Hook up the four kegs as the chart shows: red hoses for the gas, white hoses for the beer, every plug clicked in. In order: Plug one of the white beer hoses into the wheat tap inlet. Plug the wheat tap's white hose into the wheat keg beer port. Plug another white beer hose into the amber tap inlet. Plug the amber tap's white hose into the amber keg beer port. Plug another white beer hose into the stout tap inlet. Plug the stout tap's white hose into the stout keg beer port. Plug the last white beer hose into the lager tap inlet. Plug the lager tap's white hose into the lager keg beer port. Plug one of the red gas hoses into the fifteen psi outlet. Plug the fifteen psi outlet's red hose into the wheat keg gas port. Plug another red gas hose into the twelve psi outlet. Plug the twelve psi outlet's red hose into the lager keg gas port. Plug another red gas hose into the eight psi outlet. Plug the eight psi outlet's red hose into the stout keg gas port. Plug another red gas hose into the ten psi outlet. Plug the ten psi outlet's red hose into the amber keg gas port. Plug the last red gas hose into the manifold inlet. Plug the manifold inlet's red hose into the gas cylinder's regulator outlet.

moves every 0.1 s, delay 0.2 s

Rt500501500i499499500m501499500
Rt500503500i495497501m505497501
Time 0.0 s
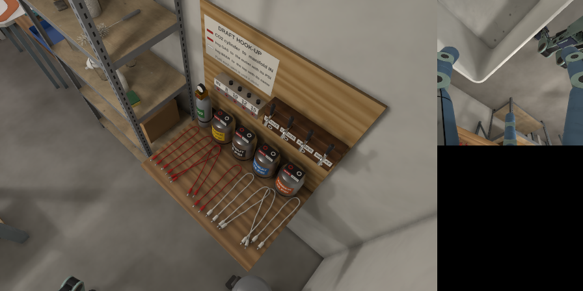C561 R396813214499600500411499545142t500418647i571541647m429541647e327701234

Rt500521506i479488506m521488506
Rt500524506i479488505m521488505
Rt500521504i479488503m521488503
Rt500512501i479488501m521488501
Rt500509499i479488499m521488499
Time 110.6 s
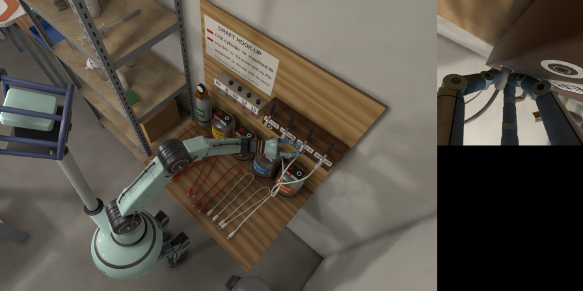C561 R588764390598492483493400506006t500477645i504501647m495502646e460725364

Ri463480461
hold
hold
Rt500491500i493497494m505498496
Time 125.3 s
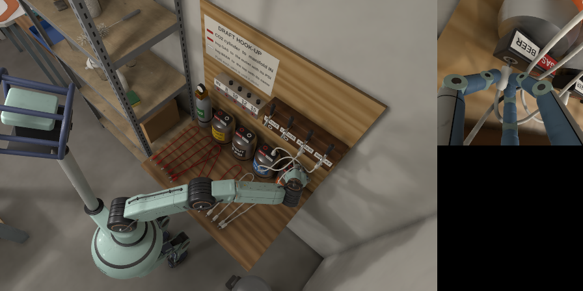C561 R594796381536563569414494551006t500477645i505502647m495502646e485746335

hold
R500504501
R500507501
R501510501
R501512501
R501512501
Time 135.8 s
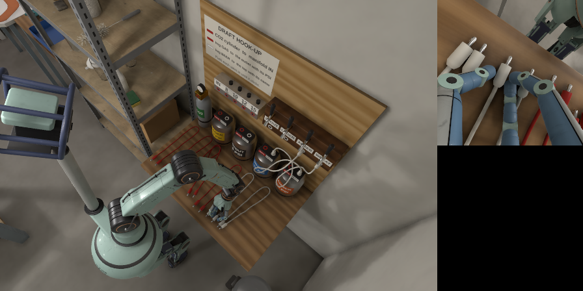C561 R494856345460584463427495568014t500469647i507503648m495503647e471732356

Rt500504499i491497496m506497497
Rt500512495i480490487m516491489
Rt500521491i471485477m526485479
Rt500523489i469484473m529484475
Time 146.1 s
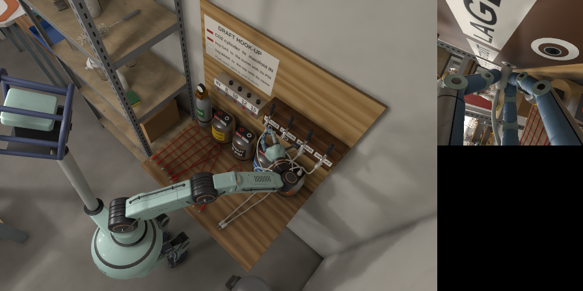C561 R557769417477502597494600496006t500478645i505501647m496502646e487753344

hold
R504501507
hold
R504501507499501501500
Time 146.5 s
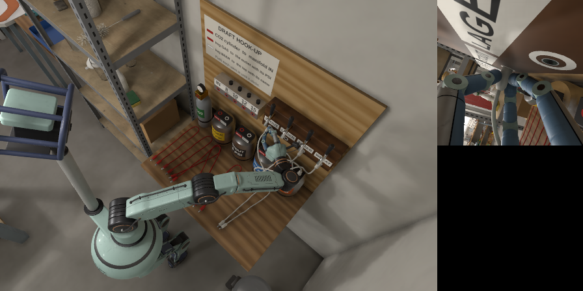C561 R558768417476502597494600496005t500479644i505502647m495503647e488756344

hold
hold
hold
R502501505
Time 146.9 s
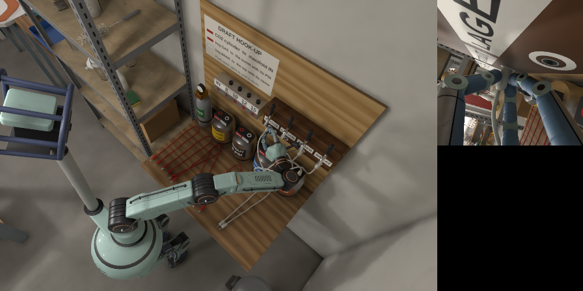C561 R558768418476503597494600496005t500479644i504502647m495503647e488756344

R500501503
R499501502
hold
hold
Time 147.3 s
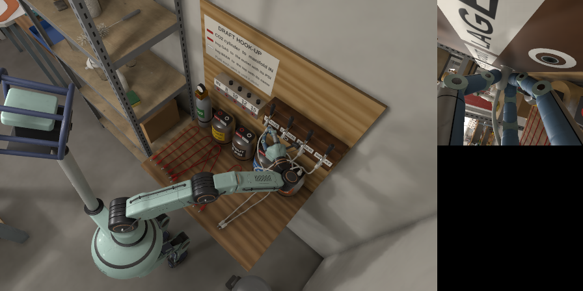C561 R558769417477503597494600496006t500478644i505502647m496503647e487754344

Rt500510495i475487479m523486480
Rt500483499i503503499m496502500
hold
Rt500483499i503504500
R500500501t500496500i503503500
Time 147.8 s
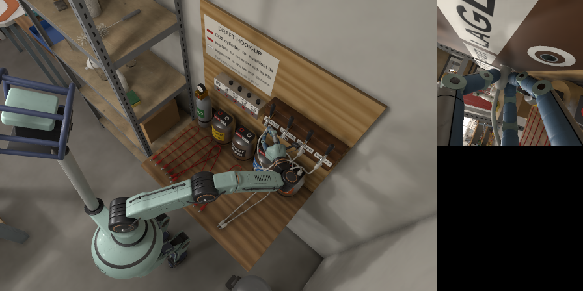C561 R558769417477503597494600495009t500475644i506501647m495503646e487753344

Rt500505501i504503501
Rt500508502i505503502
Rt500506501
Ri504500502
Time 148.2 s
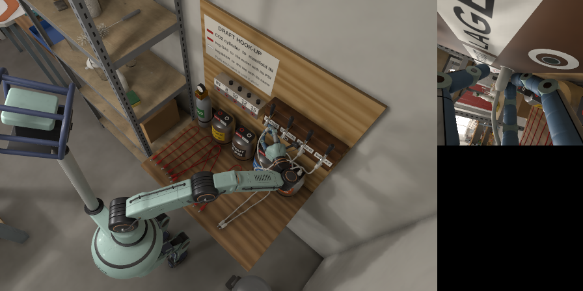C561 R557769418477503597493600495022t500462644i508506646m492505647e487753344

Ri503498502
Ri502496502
Ri502495501
R501500498i502495500
R502499488i502496499
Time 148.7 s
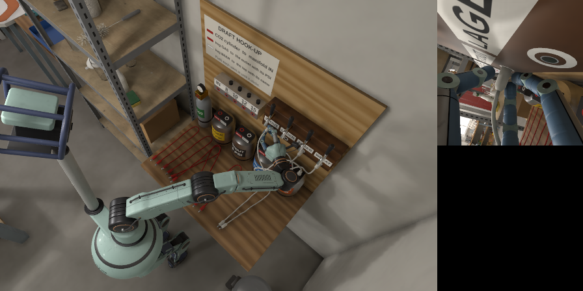C561 R558769418477503597493600495018t500468645i509505648m492505647e487753344

R502499475i501498498
R494499462500499499500t500500501i500502498
R483499458500498497500t500499501i499503500
R469498471501494489500i499503501
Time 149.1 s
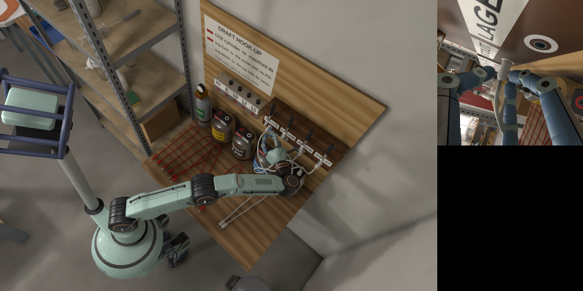C561 R558769410477503597494600495018t500468645i510501646m492505647e487752341

R460498486502489480500t500498501
R458501498503485475500
R459506503502483473500
R462512503501483472500
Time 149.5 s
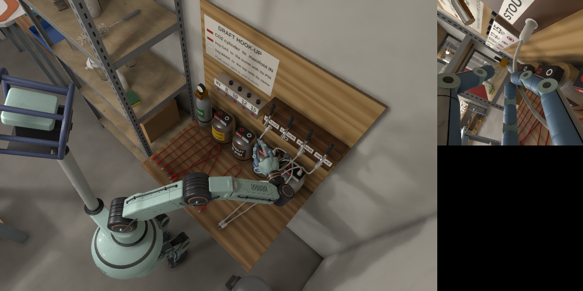C561 R544768400468506595514599499019t500467646i509505647m492505647e481740337

R464516501501482472500
R468520501501481473500
R470522502501480474500
R473524502502479474500
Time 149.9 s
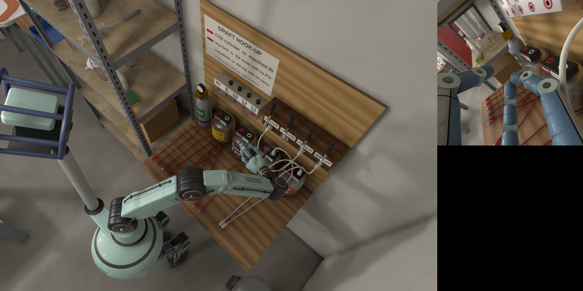C561 R527774400451520585552585510020t500466646i509505647m492505647e476733340

R476524500503478475500
R479526498504476476500
R483527496504476477500
R488529493504476478500
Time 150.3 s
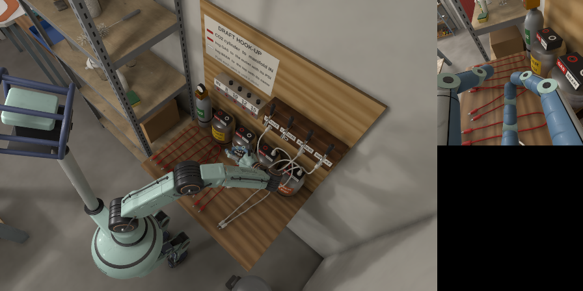C561 R516785400438537569573560533020t500466646i509505647m492505647e474731344

R491530490504476478500
R495530488505475479500
R498531487505473480500
R501531486504473481500
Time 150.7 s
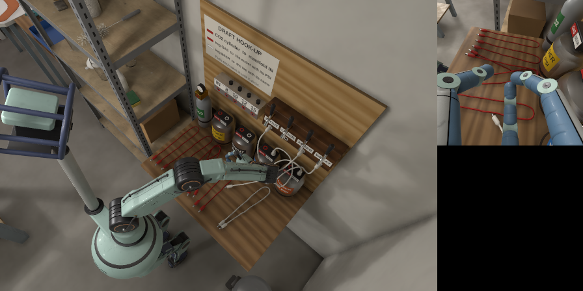C561 R510798395432555549571532563020t500466646i509505647m492505647e473732348

R502532484504473482500
R503531483505471484500
R505531483505470486500
R508530483504470487500
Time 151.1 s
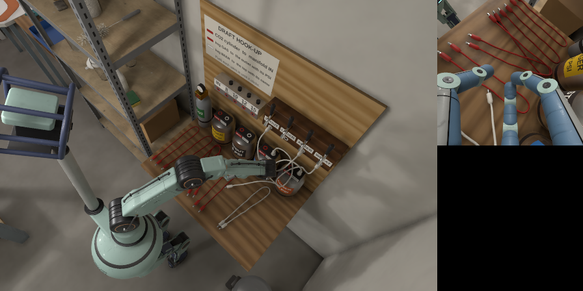C561 R511812388434570526545509589020t500466646i509505647m492505647e474734352

R509529483504469488500
R510525485504470491500
R510523487503473494500
R509519490502478495500
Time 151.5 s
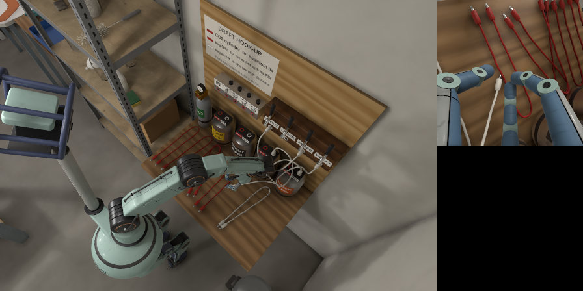C561 R514825380440580503501497600020t500466646i509505647m492505647e476738355

R506513492501483497500
R503506496501491498500
hold
hold
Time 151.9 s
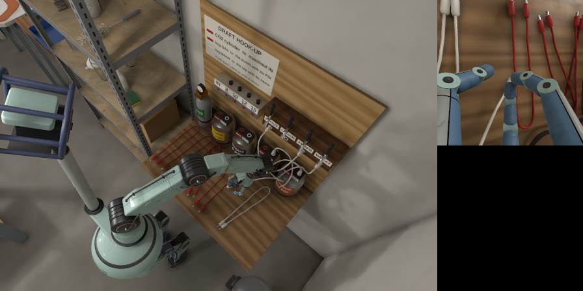C561 R518833375446583489471494596020t500466646i509505647m492505647e477742358

R500500500
hold
R499501500499501500500
R491508499498507500500
R484517501498513500500
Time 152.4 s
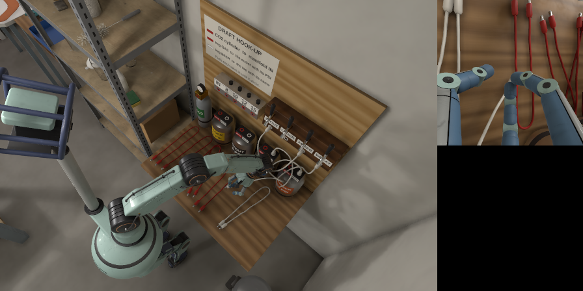C561 R518833375446584489470494595020t500466646i509505647m492505647e477742358

R486526510500513497500
R494531520502509494500
R504523524502502494500
R511513522502495495500
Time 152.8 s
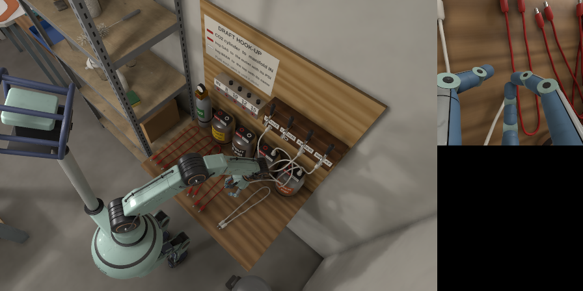C561 R513840377447584495484496599020t500466646i509505647m492505647e476740358

R509505512502495497500
hold
hold
hold
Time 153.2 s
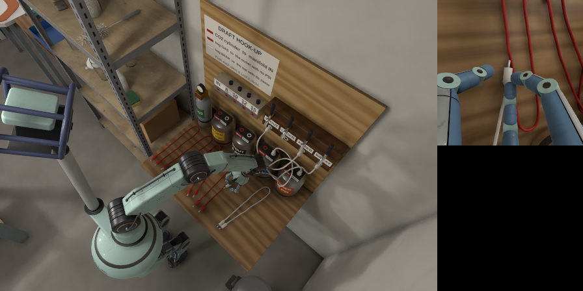C561 R516847385452588496482494598020t500466646i509505647m492505647e477745362

R501500500
R500501502500497499500
R493507509502482494500
R486514516504469489500
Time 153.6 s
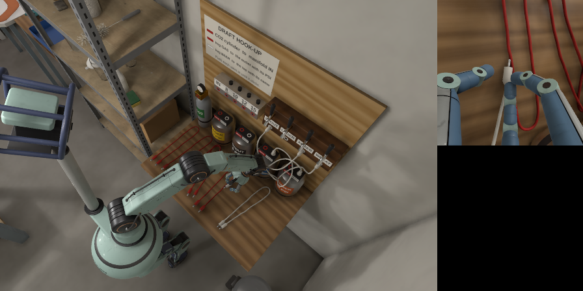C561 R516847385453588497482494598020t500466646i509505647m492505647e477745362

R489516513503476491500
R497514505
R502513501
R502510500
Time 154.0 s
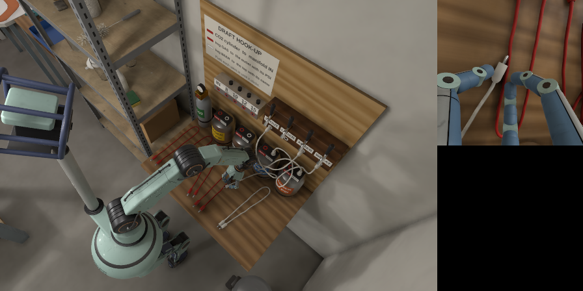C561 R512852390465593487452494588020t500466646i509505647m492505647e472741367

hold
R500502500
hold
hold
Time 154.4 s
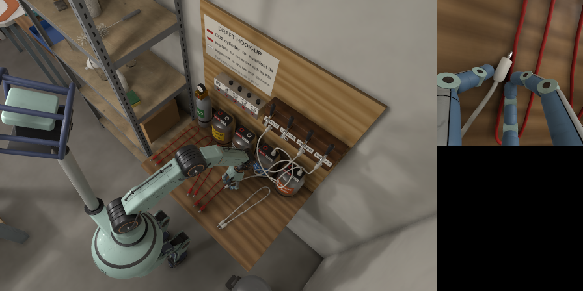C561 R513856390466593487451494587019t500466646i509505647m493505646e473743368

hold
R498501498
R497501496
R496502495
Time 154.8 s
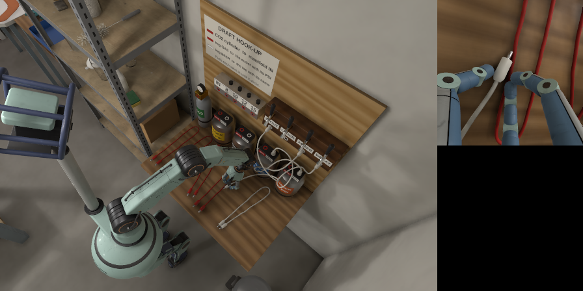C561 R513856390466593487451494587019t500466646i509505647m494505646e473744368

R496502496
hold
hold
hold
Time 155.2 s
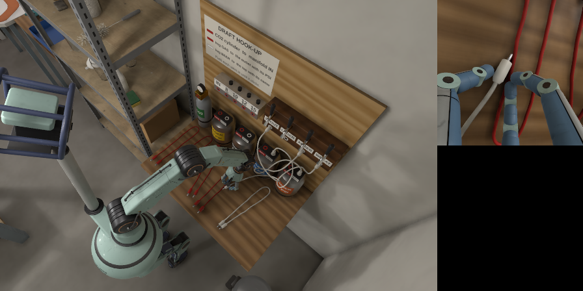C561 R512856389466593488451494587019t500466646i509505647m494505646e473742367

hold
R498502497502503494500
R497502496505506489500
R496501495507506487500
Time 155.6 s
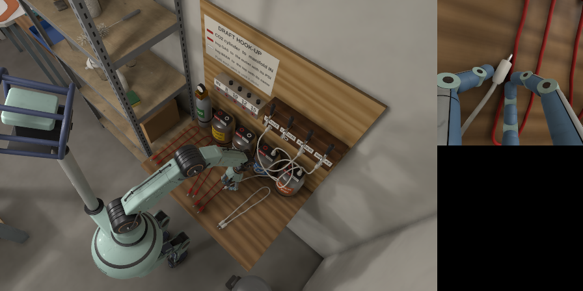C561 R512856389467594488452494587018t500466646i509505647m494505645e472742367

R496501495506506488500
R497501496504504492500
R499501498501502497500m498499501
hold
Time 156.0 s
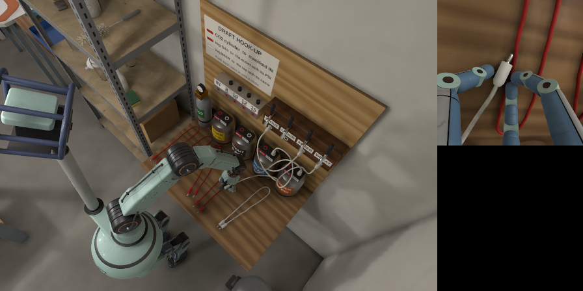C561 R511856388484599499458494591020t500466646i509505647m493506646e467732364

hold
hold
hold
Rt500505500i495497500m502496501
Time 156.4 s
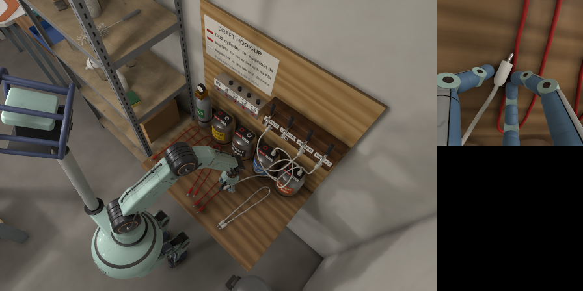C561 R511856387485599500459494591020t500466646i509505647m494506646e466730363

hold
Rt500505500i494497499m503496500
Rt500505500i493497498m504495499
Rt500505500i493497498m505495499
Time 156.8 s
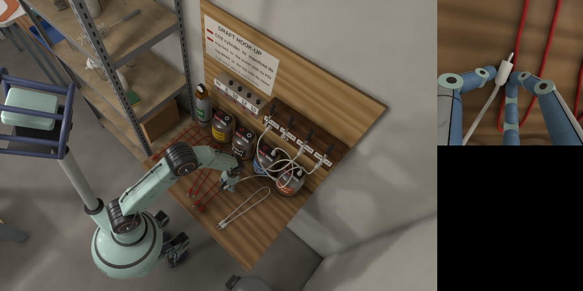C561 R511856388485599500459494591014t500470646i507503648m495506647e466730363

Rt500505500m505495499
Rt500509497i484492491m512491492
Rt500518492i472486480m523485482
Rt500524488i465481470m531481472
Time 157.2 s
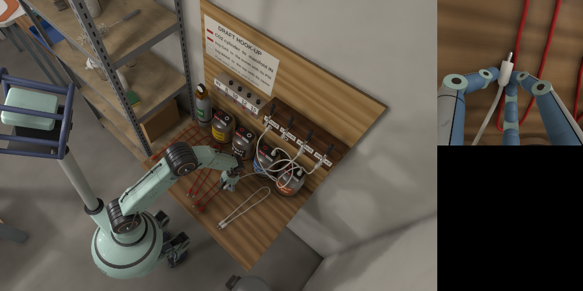C561 R511855388485599500459494591010t500475647i507503649m496505648e466730363

hold
hold
hold
Rt500487500i499502498m496501499
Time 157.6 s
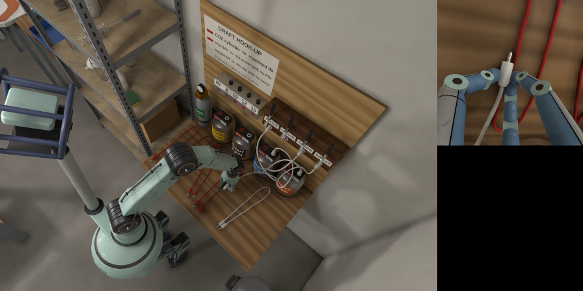C561 R511856388485599500459494591007t500477646i507501649m497503647e466730363

Rt500489499i505505500m494503500
Rt500489498m495503500
Rt500493500i500503499
Rt500499501m497501501
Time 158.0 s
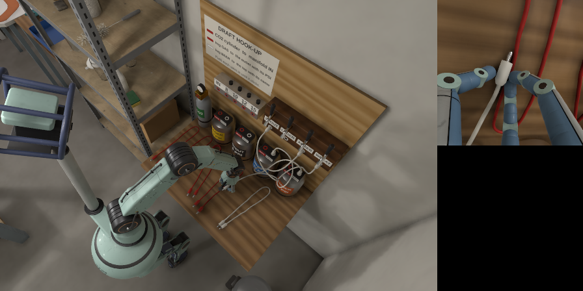C561 R511856387485599499459494591017t500467645i509503648m495504646e466730363

Rt500502502
hold
hold
hold
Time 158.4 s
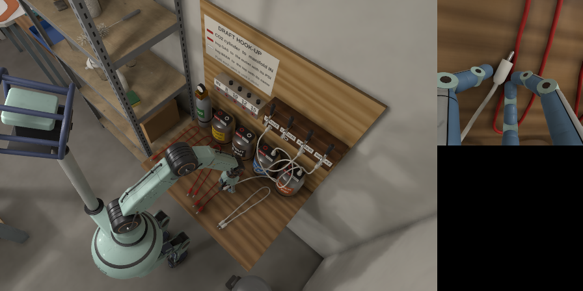C561 R511856387485599499459494591019t500465646i509505647m494504645e466730363

hold
hold
hold
hold
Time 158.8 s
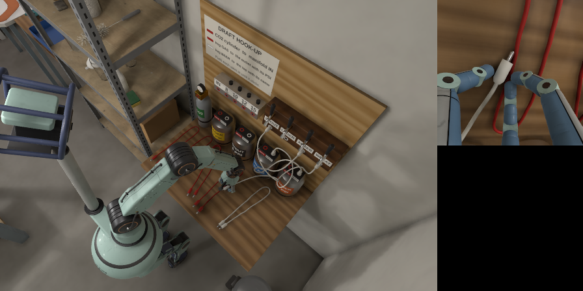C561 R511856387485599499459494591018t500466646i509505647m494504645e466730363

hold
hold
hold
hold
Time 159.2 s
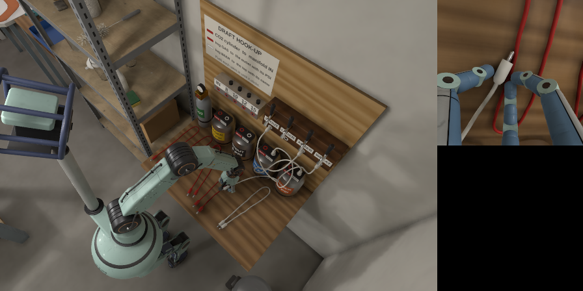C561 R511856387485599499459494591018t500466646i509505647m494504645e466730363

hold
R500501500500500501500
R499500498498499506500
R498498497495499510500
R498499497496499508500
